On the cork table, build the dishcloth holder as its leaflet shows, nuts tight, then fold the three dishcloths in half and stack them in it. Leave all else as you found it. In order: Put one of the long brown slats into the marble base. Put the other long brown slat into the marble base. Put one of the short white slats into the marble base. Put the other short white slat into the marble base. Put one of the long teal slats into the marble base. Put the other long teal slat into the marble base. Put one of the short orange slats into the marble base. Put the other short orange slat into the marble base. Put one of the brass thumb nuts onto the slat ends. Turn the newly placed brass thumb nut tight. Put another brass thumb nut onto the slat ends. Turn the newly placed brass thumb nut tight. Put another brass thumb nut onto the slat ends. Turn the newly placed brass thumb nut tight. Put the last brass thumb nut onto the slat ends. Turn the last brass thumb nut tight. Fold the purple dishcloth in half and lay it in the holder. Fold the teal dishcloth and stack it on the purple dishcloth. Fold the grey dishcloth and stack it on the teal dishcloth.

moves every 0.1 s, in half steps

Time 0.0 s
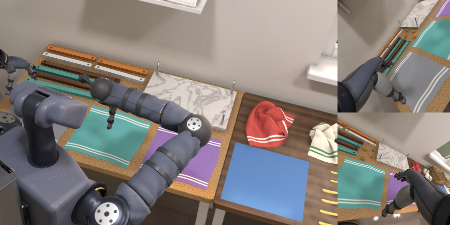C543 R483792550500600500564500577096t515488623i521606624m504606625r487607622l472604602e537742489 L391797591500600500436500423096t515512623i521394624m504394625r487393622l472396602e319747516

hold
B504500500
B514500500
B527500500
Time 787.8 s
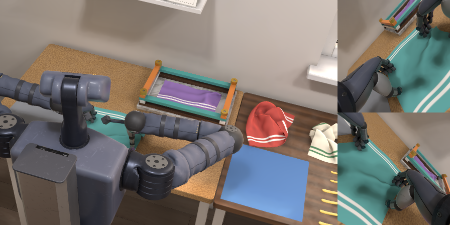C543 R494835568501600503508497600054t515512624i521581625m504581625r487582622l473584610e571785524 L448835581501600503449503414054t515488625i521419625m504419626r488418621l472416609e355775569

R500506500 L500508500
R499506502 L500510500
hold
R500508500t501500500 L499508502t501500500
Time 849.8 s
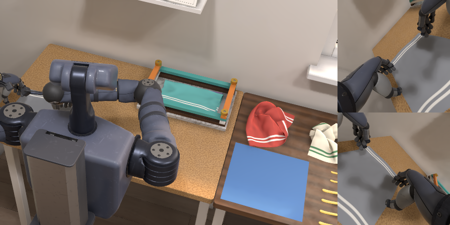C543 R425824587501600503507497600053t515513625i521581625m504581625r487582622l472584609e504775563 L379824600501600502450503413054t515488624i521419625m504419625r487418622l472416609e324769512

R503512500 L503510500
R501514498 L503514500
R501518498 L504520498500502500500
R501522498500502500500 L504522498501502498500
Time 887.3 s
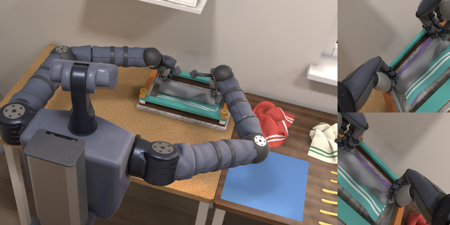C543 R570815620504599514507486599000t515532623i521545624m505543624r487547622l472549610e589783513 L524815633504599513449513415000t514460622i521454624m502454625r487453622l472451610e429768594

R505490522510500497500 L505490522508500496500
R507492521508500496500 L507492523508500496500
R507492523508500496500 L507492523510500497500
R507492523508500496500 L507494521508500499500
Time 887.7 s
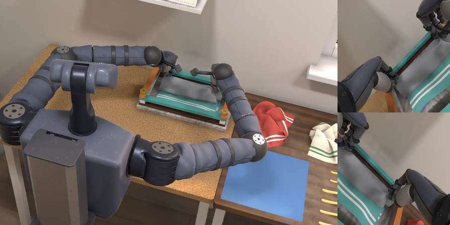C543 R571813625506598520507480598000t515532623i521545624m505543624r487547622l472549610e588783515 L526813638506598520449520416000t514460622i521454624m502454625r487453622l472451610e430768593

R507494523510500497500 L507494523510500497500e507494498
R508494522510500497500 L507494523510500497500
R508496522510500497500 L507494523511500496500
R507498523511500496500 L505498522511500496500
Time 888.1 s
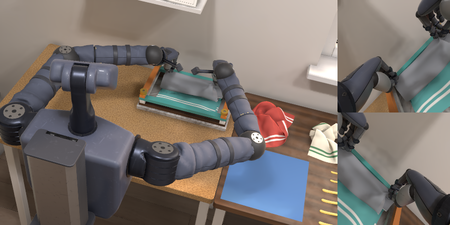C543 R573811631508596527506473596000t515532623i521545624m505543624r487547622l472549610e587784517 L528811643508596527450527418000t514460622i521454624m502454625r487453622l472451610e432768593

R507500523512502497500 L505500522511500496500
R505500522512500497500 L507500523511500496500
R505500522511500496500 L508500522511500496500
R507500523511500496500 L508500522511500496500
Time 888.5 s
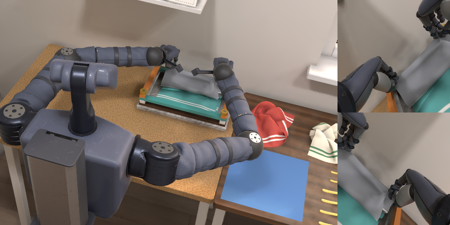C543 R574811636511593535505464593000t515532623i521545624m505543624r487547622l472549610e586786519 L529811649511593534451535420000t514460622i521454624m502454625r487453622l472451610e433770592

R507500521511500496500 L507500521511500496500
R506500518510500497500 L505498519510500497500
R504498514507500498500 L504498514507500498500
R503498510504500498500 L503500510504500498500
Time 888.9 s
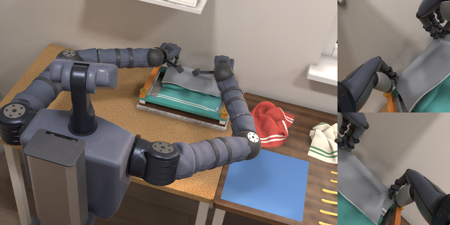C543 R576811640512590541505458591000t515532623i521545624m505543624r487547622l472549610e585787520 L530811653512591541451541423000t514460622i521454624m502454625r487453622l472451610e435771592

L502500504503500500500
hold
hold
hold
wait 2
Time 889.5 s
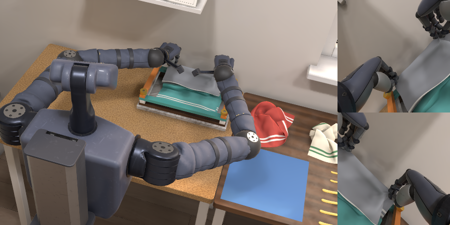C543 R576811641513590542504457590000t515532623i521545624m505543624r487547622l472549610e585787521 L531811654513590542451542423000t514460622i521454624m502454625r487453622l472451610e435771592

R500500503503500500500 L499500502501500498500
R502500504 L501500506504500498500
R503500510506500499500 L503500510506500499500
R503498512508500496500 L503498512507500498500
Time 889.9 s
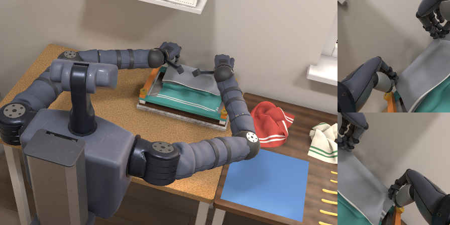C543 R576811643513588545504454589000t515532623i521545624m505543624r487547622l472549610e585788521 L531811656513589545452545425000t514460622i521454624m502454625r487453622l472451610e435772591

R504498514510500497500 L503498515508500496500
R503496515510500497500 L503498515511500496500
R503494515511500496500 L504496514512500497500
R504494514511500496500 L504494514511500496500e508500499
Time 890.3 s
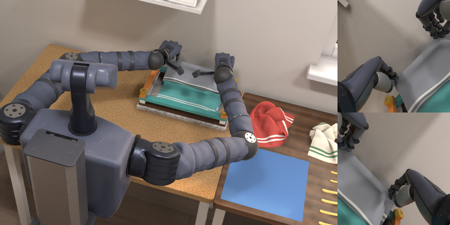C543 R577810646516584551503448585000t515532623i521545624m505543624r487547622l472549610e583790522 L532810659516584551453552429000t514460622i521454624m502454625r487453622l472451610e436773591

R506492512511500496500 L504492514510500497500e505494497
R504490511512500497500 L503488512510500497500
R503486510512502497500 L503486510511500496500
R503488510510502497500 L502488507511500496500
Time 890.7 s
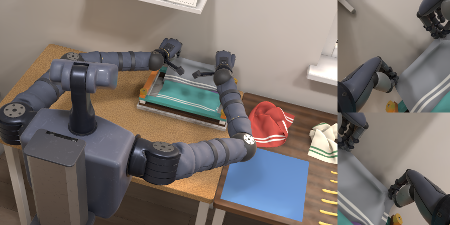C543 R578808649518579558502441580000t515533623i521545624m505543624r487547622l472549610e582792522 L533807662518580558454559433000t514460622i521454624m502454625r487453622l472451610e437773591

R501484508510500497500 L502484507511500496500
R502482507511500496500 L502484507511500496500
R502482504510500497500 L501482506510500497500
R500482503507500498500 L501482506507500498500
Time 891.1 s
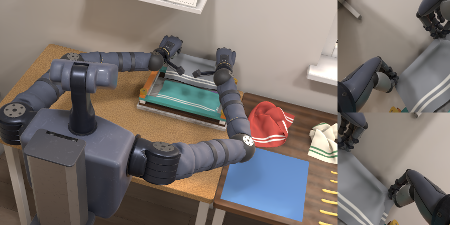C543 R579804651519575564501435576000t515533623i521545624m505543624r487547622l472549610e582793523 L533804664519575563456564437000t514460622i521454624m502454625r487453622l472451610e437773591

R500482503504500498500 L500480503506500499500
R500480503503500500500 L500478503
R502480501503500500500 L500478503503500500500
R502480501 L502480501
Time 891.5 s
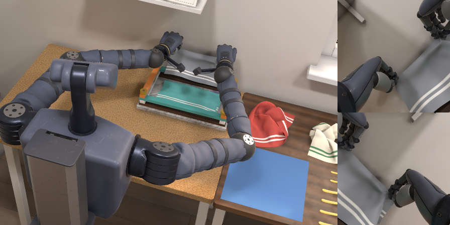C543 R579800651520573565500433575000t515533623i521545624m505543624r487547622l472549610e582792523 L534799664520573565456566439000t514460622i521454624m502454625r487453622l472451610e437772591

R502480501501500498500 L500482500501500498500
R500480500501500498500 L500480500501500498500
R500482500503500500500 L499482502503500500500
R500484500 L500484500
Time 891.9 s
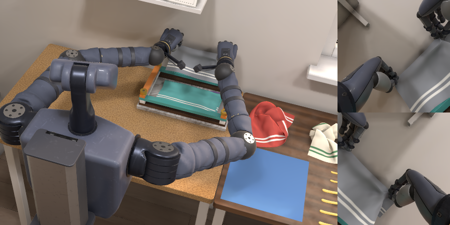C543 R579795651520572566500432574000t515533623i521545624m505543624r487547622l472549610e582791523 L534795664520572566456567440000t514460622i521454624m502454625r487453622l472451610e437770591

R500486500 L500488500
R499490502 L500490500501500498500
R499496502501500498500
hold
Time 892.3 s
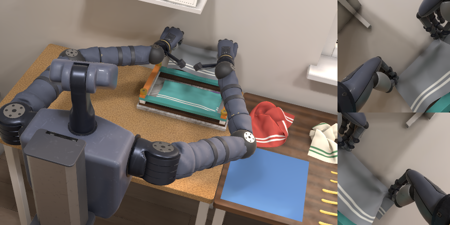C543 R579794652520572567500432573000t515533623i521545624m505543624r487547622l472549610e582790524 L534794664521572567457568440000t514460622i521454624m502454625r487453622l472451610e437769591

hold
hold
hold
hold
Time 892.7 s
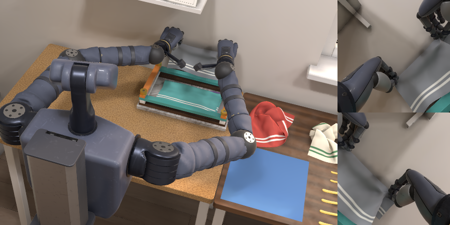C543 R579794652520572567500432573000t515533623i521545624m505543624r487547622l472549610e582790524 L534794665521572567457568440000t514460622i521454624m502454625r487453622l472451610e437769591

hold
hold
hold
hold
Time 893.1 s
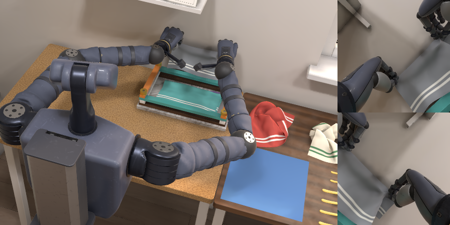C543 R579794652520572567500432573000t515533623i521545624m505543624r487547622l472549610e582790524 L534794665521572567457568440000t514460622i521454624m502454625r487453622l472451610e437769591

hold
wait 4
R500502497 L498502499
R498506496 L497506498
R499510494499500502500 L498512496
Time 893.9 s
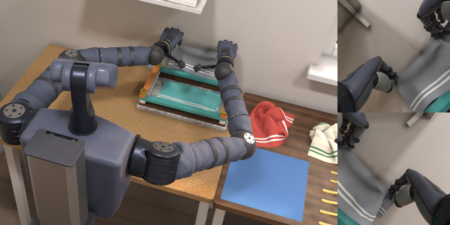C543 R579795651520572567500432573000t515533623i521545624m505543624r487547622l472549610e582791523 L534795664521572567457568441000t514460622i521454624m502454625r487453622l472451610e436770591

R498514493 L498516493499500502500e499498502
R496516489494498501500 L496516489495500503500
R496514486490498503500 L494514488492500504500
R495510483489500504500 L494514485488500503500
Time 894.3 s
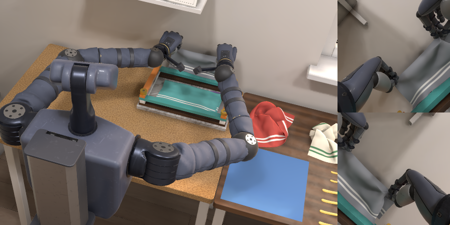C543 R578798649518575563500436577000t515533623i521545624m505543624r487547622l472549610e583791522 L533798662519575563455564438000t514460622i521454624m502454625r487453622l472451610e436769591

R494512482486500504500 L494512482486500504500
R492512481485500503500 L495510481486500504500
R493510479486500504500 L493510479486500504500
R495510478486500504500 L492510478486500504500
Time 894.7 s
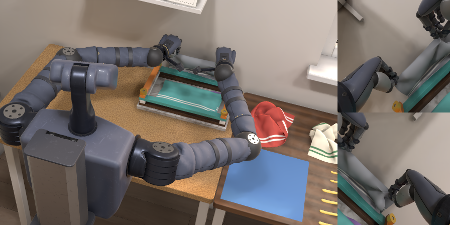C543 R577801644516582555502444583000t515533623i521545624m505543624r487547622l472549610e585788520 L531801657517582555454556431000t514460622i521454624m502454625r487453622l472451610e434769592

R493508479486500504500 L492510478486500504500
R493508479486500504500 L493510479486500504500
R493510479486500504500 L493508479485500506500
R493510479486500504500 L493508479485500506500
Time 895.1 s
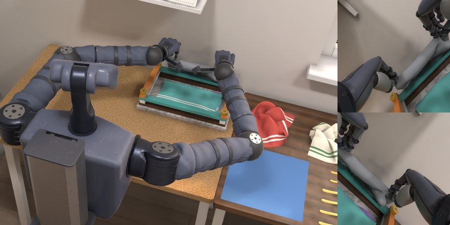C543 R575804639514588546504453588000t515533623i521545624m505543624r487547622l472549610e587786518 L530804652514588546452546426000t514460622i521454624m502454625r487453622l472451610e432768593

R493510479485500503500 L493510479486500504500
R492510478485500503500 L493510479486500504500
R492510478485500506500 L493510479486500504500
R493510479485500506500 L493510479486500504500e497488500
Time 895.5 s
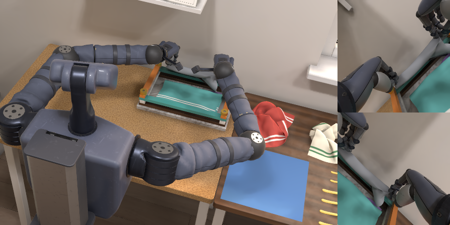C543 R574806634510593536506464593000t515533623i521545624m505543624r487547622l472549610e587784517 L528806647511592536451537421000t514460622i521454624m502454625r487453622l472451610e432767593

R495508481486500504500 L493510479486500504500e497490500
R495508481488500503500 L492508481486500504500
R495508483490500503500 L492508484489500504500
R496506489493500502500 L496506489493500502500
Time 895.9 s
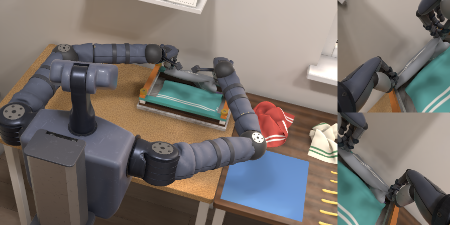C543 R572808630508596528506471596000t515533623i521545624m505544624r487547622l472549610e588783517 L527808643508596528450529419000t514460622i521454624m502454625r487453622l472451610e431766593

R496506492493500502500 L498506493494500501500
L498504496
hold
hold
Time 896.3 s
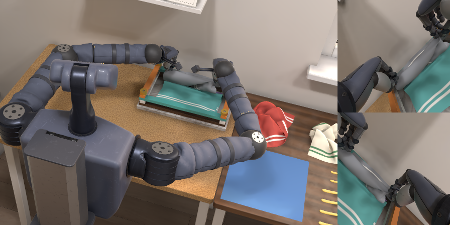C543 R572809629508596526506474596000t515533623i521545624m505544624r487547622l472549610e588783517 L527809642508596526450527418000t514460622i521454624m502454625r487453622l472451610e431766593

hold
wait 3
R500500497 L500500497499500502500
R499502494499500502500 L499502494
R499506492496500502500 L498504493496500502500
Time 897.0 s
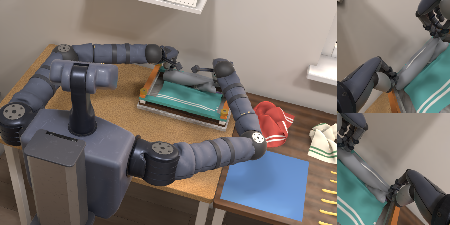C543 R572809629507596525507474596000t515533623i521545624m505544624r487547622l472549610e588783516 L527809642508596526449526418000t514460622i521454624m502454625r487453622l472451610e431766593

R497508490494500501500 L495508491493500502500
R496510489494500501500 L496510489493500502500
R494510488493500502500 L496510486493500502500
R496512486493500502500 L497510485493500502500
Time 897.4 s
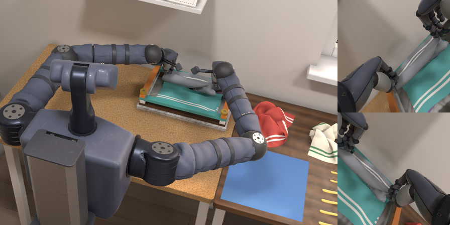C543 R571811626506598521507479597000t515533623i521545624m505544624r487547622l472549610e588783516 L526811639506598521449521417000t514460622i521454624m502454625r487453622l472451610e430767593

R496510486493500502500 L496510486493498502500
R496512486493500502500 L497512488493500502500
R497512488493500502500 L497512488493500502500
R497512488493500502500 L496512486493500502500
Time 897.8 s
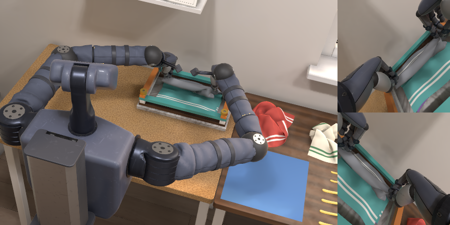C543 R570814623505599516507484598000t515533623i521545624m505544624r487547622l472549610e589783515 L525814636504599516449516415000t514460622i521454624m502454625r487453622l472451610e430768593

R496512489493500502500 L496512486493500502500
R496512489493500502500 L496512489493500502500
R496512489493500502500 L496514489493500502500
R497514488493500502500 L496514489493500502500
